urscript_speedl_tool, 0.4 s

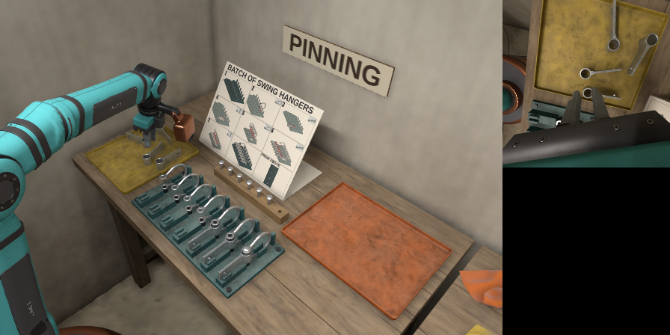R -321 786 1025, -15 98 8, 33 -2 94, 20. Base. Camera 900, 0 66 75, 100 0 0

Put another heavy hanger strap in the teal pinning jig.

speedl(in_tool([0.194, 0.137, 0.053, -0.01, 0.02, 0.20]), a=5)
rq_move(208)
set_base([0.000, 0.000, 0.000])
